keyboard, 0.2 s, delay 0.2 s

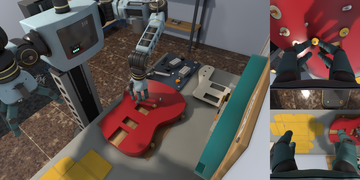R -305 363 297, 0 100 0, 60 0 80, 112, tips 19 -66 131, 19 66 131, -19 66 131, -19 -66 131. L -29 618 561, -7 100 -4, 53 0 -85, 15, tips 19 15 131, 19 -16 131, -19 -15 131, -19 15 131. Base. Camera 684, -5 71 71, 100 7 0

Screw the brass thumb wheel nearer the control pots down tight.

L> d7 r1 s1 q22 x1
